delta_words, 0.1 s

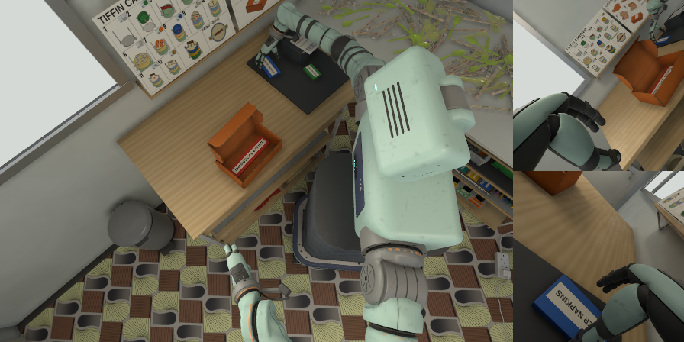R -32 950 875, 0 100 0, -87 -1 -49, 78, tips 13 -6 105, 18 84 106, 3 85 105. L -119 753 38, -18 94 29, 50 34 -80, 36, tips 13 -15 104, 18 -63 106, 4 -63 105. Base. Camera 1764, -8 93 35, 100 9 0

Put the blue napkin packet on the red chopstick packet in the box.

R down 16 away 3 tipaway 0 close 1t500500500i500501500m500500500 L right 0 tipaway 0 open 1t501501500i500500499 B500500500
